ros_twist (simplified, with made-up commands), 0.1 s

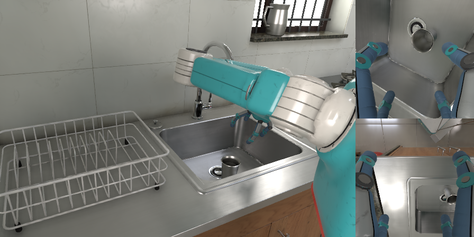R 417 41 417, 0 0 -100, 0 100 0, 126, tips 0 -73 123, 72 0 123, 0 72 123, -72 0 123. L 417 366 264, 22 37 -90, 29 -91 -30, 99, tips 0 57 123, 56 0 123, 0 -56 124, -56 0 124. Camera -468 367 686, 87 25 -42, 30 -95 4

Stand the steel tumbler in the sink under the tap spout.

right_twist: {linear: {x: 0.000, y: 0.000, z: 0.000}, angular: {x: 0.00, y: 0.00, z: 0.00}}
right_gripper: {position: 0.126}
right_thumb: {thumb_x: 0.000, thumb_y: 0.000, thumb_z: 0.000}
right_index: {index_x: 0.000, index_y: 0.000, index_z: 0.000}
right_middle: {middle_x: 0.000, middle_y: 0.000, middle_z: 0.000}
right_ring: {ring_x: 0.000, ring_y: 0.000, ring_z: 0.000}
left_twist: {linear: {x: -0.005, y: 0.000, z: -0.014}, angular: {x: 0.00, y: 0.00, z: 0.00}}
left_gripper: {position: 0.100}
left_thumb: {thumb_x: 0.000, thumb_y: 0.000, thumb_z: 0.000}
left_index: {index_x: 0.000, index_y: 0.000, index_z: 0.000}
left_middle: {middle_x: 0.000, middle_y: 0.000, middle_z: 0.000}
left_ring: {ring_x: 0.000, ring_y: 0.000, ring_z: 0.000}
